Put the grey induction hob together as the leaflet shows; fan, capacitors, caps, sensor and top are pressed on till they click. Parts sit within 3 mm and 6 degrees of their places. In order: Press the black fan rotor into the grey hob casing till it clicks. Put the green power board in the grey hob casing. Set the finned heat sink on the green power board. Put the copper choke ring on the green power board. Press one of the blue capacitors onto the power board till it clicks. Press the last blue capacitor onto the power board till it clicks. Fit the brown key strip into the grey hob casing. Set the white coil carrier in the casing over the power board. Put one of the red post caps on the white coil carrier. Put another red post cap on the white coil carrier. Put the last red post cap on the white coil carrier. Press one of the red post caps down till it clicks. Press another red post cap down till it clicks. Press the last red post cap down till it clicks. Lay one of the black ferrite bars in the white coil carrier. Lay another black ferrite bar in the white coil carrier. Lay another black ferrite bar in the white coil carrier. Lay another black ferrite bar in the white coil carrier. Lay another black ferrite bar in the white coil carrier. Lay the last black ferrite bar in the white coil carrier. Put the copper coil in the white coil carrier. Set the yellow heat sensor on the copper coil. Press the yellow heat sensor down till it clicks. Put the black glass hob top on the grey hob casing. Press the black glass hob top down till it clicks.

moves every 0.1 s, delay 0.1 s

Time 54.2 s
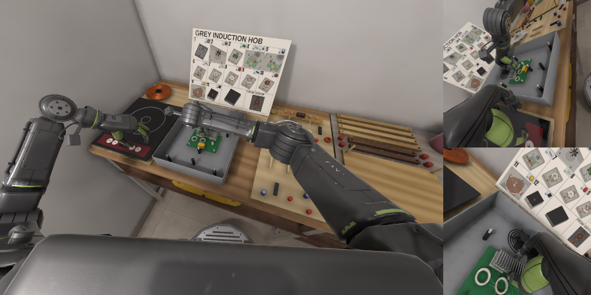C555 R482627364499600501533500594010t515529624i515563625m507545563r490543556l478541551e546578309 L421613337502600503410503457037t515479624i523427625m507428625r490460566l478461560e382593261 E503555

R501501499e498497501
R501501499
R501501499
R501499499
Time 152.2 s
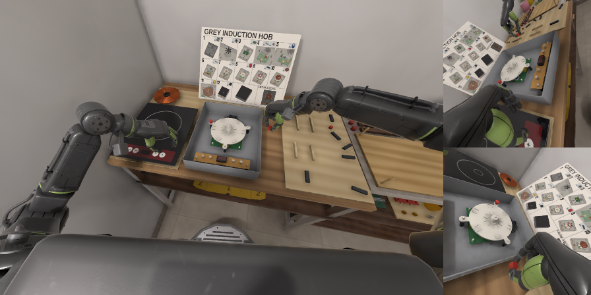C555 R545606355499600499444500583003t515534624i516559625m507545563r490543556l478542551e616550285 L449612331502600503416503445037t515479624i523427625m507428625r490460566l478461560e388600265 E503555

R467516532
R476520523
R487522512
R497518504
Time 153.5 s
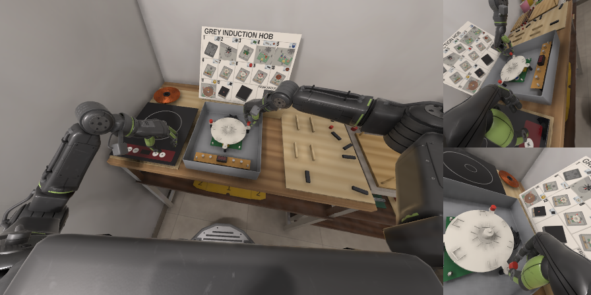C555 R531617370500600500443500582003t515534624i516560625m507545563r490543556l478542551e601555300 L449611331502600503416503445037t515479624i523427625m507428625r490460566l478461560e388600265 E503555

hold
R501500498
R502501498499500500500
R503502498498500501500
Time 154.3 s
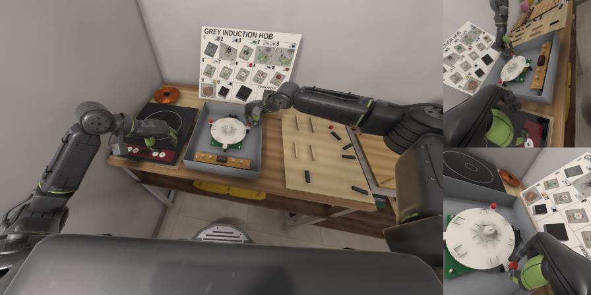C555 R531619370499600498443501582003t516534624i516560625m507545563r490543556l478542551e601556300 L449611331502600503416503445037t515479624i523427625m507428625r490460566l478461560e388600265 E503555

R500503499
R501503499
R501502499
R501502499
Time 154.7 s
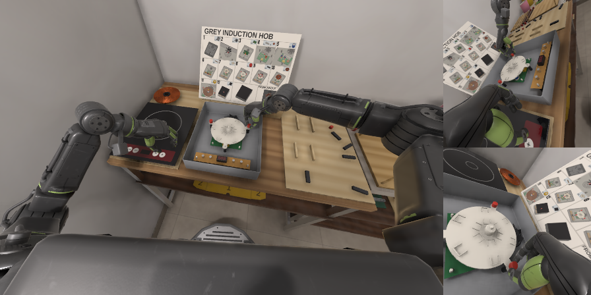C555 R531621370499600499443501582003t516534624i516560625m507545563r490543556l478542551e601557300 L449611331502600503416503445037t515479624i523427625m507428625r490460566l478461560e388600265 E503555

hold
R500501498
R500502498t500514496
R500503499
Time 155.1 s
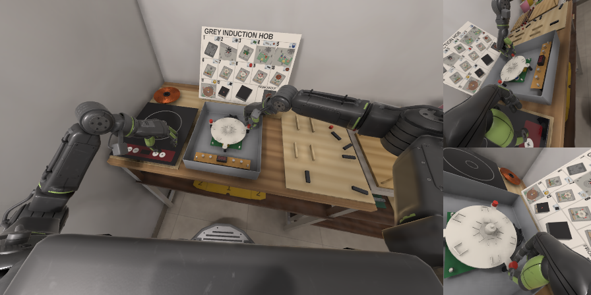C555 R531622370499600499443501582003t516534624i516560625m507545563r490543556l478542551e601558300 L449611331502600503416503445037t515479624i523427625m507428625r490460566l478461560e388600266 E503555

R501499499
hold
hold
hold
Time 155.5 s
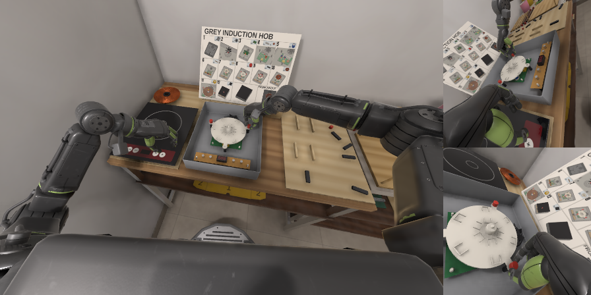C555 R531622370499600499443501582003t516534624i516559625m507545563r490543556l478542551e601558300 L449611331502600503416503445037t515479624i523427625m507428625r490460566l478461560e388600266 E503555

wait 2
Rt501513496i502488496
Rt500506498i501495498
Rt500499500i500501500
Rt500497500i500502500
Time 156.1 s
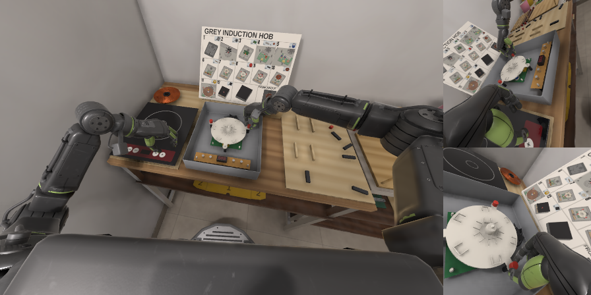C555 R531622370499600499443501582003t516534624i516560625m507545563r490543556l478542551e601558300 L449611331502600503416503445037t515479624i523427625m507428625r490460566l478461560e388600266 E503555

Rt500495500i500504500
Rt499493500i499506500m500500502r500499502l500499501
Rt499495500m500500504r500498506l501498505
R500498499i499503500m500497506r500498504l500498503
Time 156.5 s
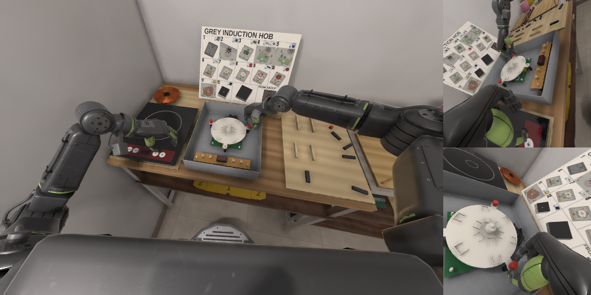C555 R531622370499600498443501582010t516530624i516564625m507545563r490543556l478542551e601558300 L449611331502600503416503445037t515479624i523427625m507428625r490460566l478461560e388600265 E503555

Rm499499507r500497504l501498505
Rm499501504r500498504l500500503
R500498499m500501504
R501490499i500499500m500500502l500500502
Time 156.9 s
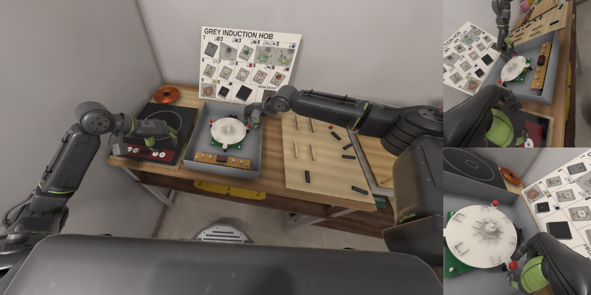C555 R531622370499600498443501582014t515527624i515568625m506543570r490539562l478539556e601558300 L449611331502600503416503445037t515479624i523427625m507428625r490460566l478461560e388600265 E503555

R502480499500501500500m500499503r500500502l501499502
R514474500500504500500m500500502l501499502
R532473501500508500500m500500502r500501501
R546477503500512500500r500501501
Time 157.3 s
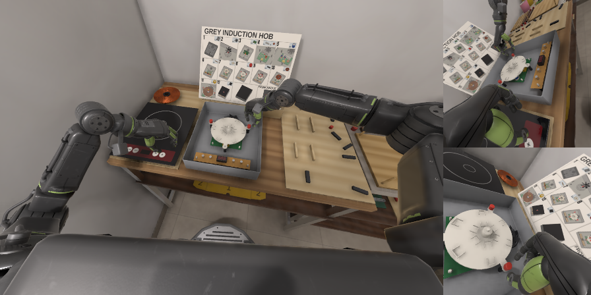C555 R534615370499600498445501584013t515527624i515567625m506543573r490539565l479539559e603555298 L449611331502600503416503445037t515479624i523427625m507428625r490460566l478461560e389600265 E503555

R553484503500514500500e522490481
R555492503500515500500
R556495503500515500500
R556497503500516499500
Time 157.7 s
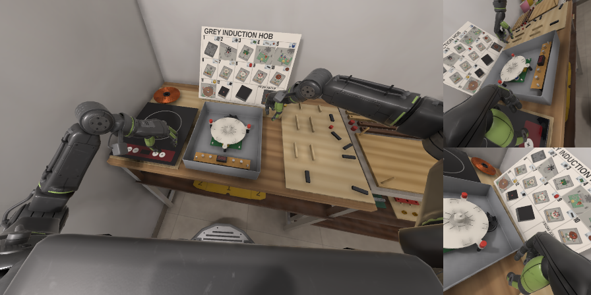C555 R558608372498600499466500594013t515527624i515567625m506543574r490540566l479539559e614551288 L449611331502600503416503445037t515479624i523427625m507428625r490460566l478461560e388600266 E503555

R556498503501517499500
R556499503501517499500e513497484
R556499503500517500500
R555498503500517500500
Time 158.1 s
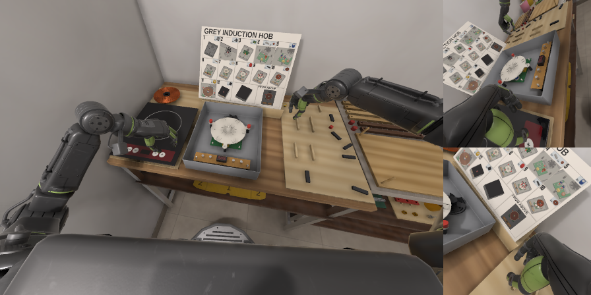C555 R579607373499600500487500599013t515527624i515567625m506543574r490540566l479539560e619551282 L449611331502600503416503445037t515479624i523427625m507428625r490460566l478461560e388600266 E503555

R556500502500518499500
R557501502501517499500
R556502503501516499500e503501496
R555505503500516499500e501499498
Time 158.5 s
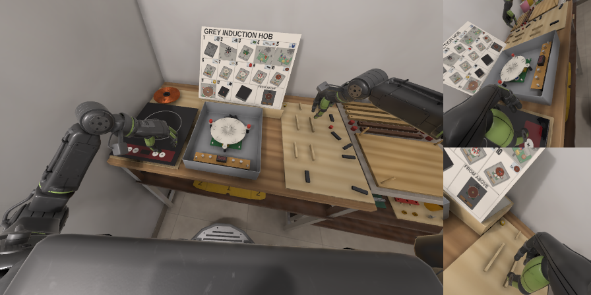C555 R606608375499600501516500599013t515527624i515567625m506543574r490540566l479539560e622551277 L449611331502600503416503445037t515479624i523427625m507428625r490460566l478461560e388600266 E503555

R553510502500515499500
R547519501500514499500
R540528501501512499500
R526532500501509499500
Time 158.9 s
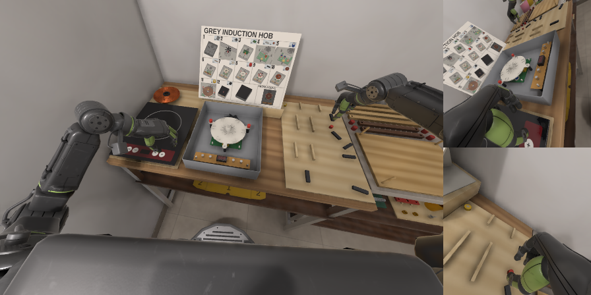C555 R626612376499600500535500594013t515527624i515567625m506543574r490540566l479539560e622552277 L449611331502600503416503445037t515479624i523427625m507428625r490460566l478461560e388600266 E503555

R512529499500506499500
R502518499
hold
R499499499
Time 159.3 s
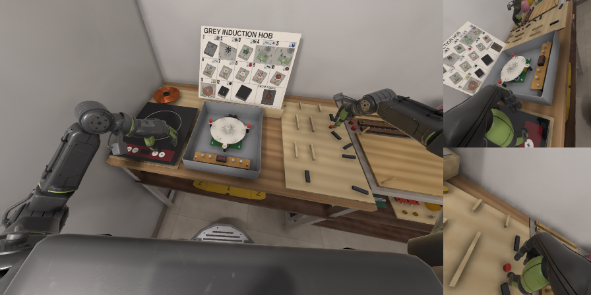C555 R633625377500600500543500590013t515527624i515567625m506543574r490540566l479539560e620558280 L449611331502600503416503445037t515479624i523427625m507428625r490460566l478461560e388600266 E503555

hold
hold
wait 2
R498498500
hold
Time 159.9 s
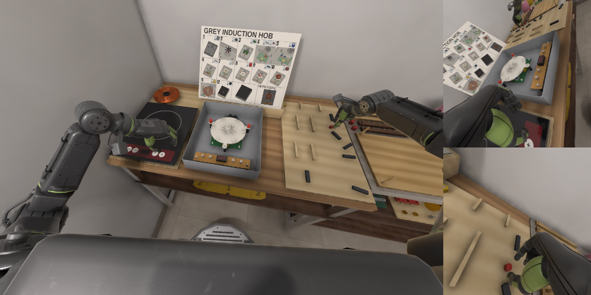C555 R634625377500600501543500590013t515527624i515567625m506543574r490540566l479539560e620558280 L449611331502600503416503445037t515479624i523427625m507428625r490460566l478461560e388600266 E503555

hold
R499498499
hold
R499499498t500499500i500501500
R499501498501500501500
R499504498
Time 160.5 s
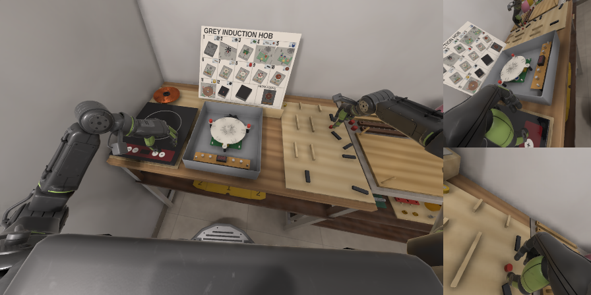C555 R633625377500600501543499590014t515526624i515567625m506543574r490540566l479539560e620558280 L449611331502600503416503445037t515479624i523427625m507428625r490460566l478461560e388600266 E503555

R500507499
R499509499
R499508499
R499505499
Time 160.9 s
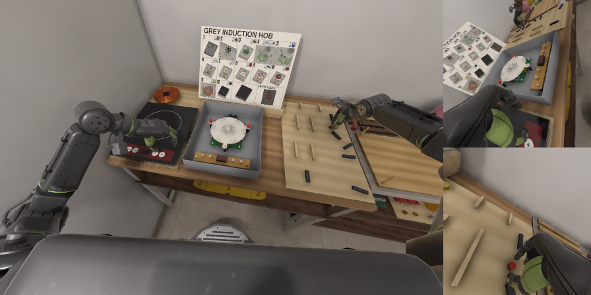C555 R633629377499600501544499590015t515526624i515568625m506543574r490540566l479539560e619559280 L449611331502600503416503445037t515479624i523427625m507428625r490460566l478461560e388600266 E503555

hold
R499500499
hold
hold
